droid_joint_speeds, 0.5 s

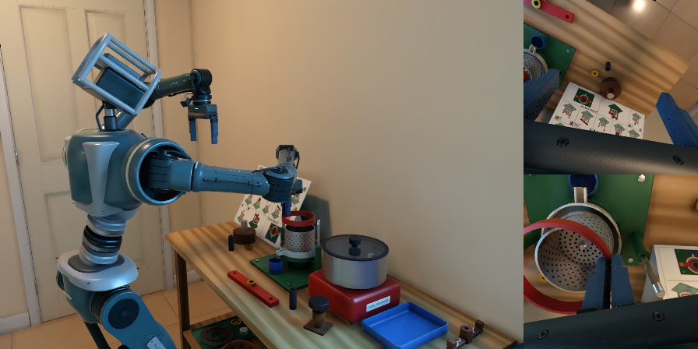R joints 78 42 -73 84 80 -98 39, 529 -244 203, 0 0 -100, -2 100 0, 4. L joints 129 12 -89 90 -52 98 -99, 353 -14 462, 0 0 -100, 0 100 0, 110. Torso joints 427. Base. Camera -492 -1146 640, 69 69 -22, 70 -71 -2

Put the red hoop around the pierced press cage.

[0.00, -0.05, 0.00, -0.09, -0.01, 0.00, -0.02, 1.00, 0.00, 0.00, 0.00, 0.00, 0.00, 0.00, 0.00, 0.00, 0.000, 0.000, 0.000, 0.000]
